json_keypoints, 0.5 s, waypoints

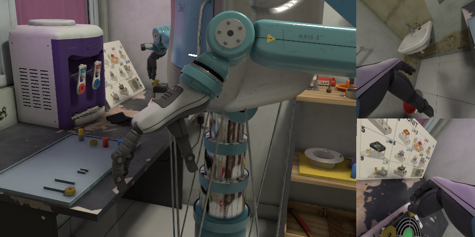R -44 -681 854, 0 0 -100, -12 -99 0, 10, tips 16 35 124, 23 60 125, 6 60 124. L 350 340 921, 0 0 -100, -100 0 0, 96, tips 15 12 123, 21 -106 124, 4 -106 125. Base. Camera 533 787 1163, -41 -86 -31, -90 43 2
{"right": {"points": [-44.7, -681.4, 973.6, -42.5, -666.5, 853.6, -46.1, -696.0, 853.6], "thumb": [16.4, 35.0, 123.8], "index": [23.2, 59.7, 124.8], "middle": [6.2, 59.8, 124.5]}, "left": {"points": [350.4, 340.2, 1041.2, 292.4, 340.2, 921.2, 408.4, 340.2, 921.2], "thumb": [15.2, 12.0, 123.1], "index": [21.2, -105.6, 124.2], "middle": [4.1, -106.2, 125.3]}, "base": [0.0, 0.0, 0.000]}

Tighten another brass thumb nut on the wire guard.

{"right": {"points": [-44.5, -681.9, 981.4, -42.8, -664.0, 861.5, -47.1, -699.0, 861.4], "thumb": [14.6, 31.1, 124.3], "index": [23.3, 61.1, 124.8], "middle": [6.9, 62.1, 124.8]}, "left": {"points": [350.3, 340.0, 1041.3, 292.3, 340.0, 921.3, 408.3, 340.0, 921.3]}, "base": [0.0, -0.2, 0.000]}
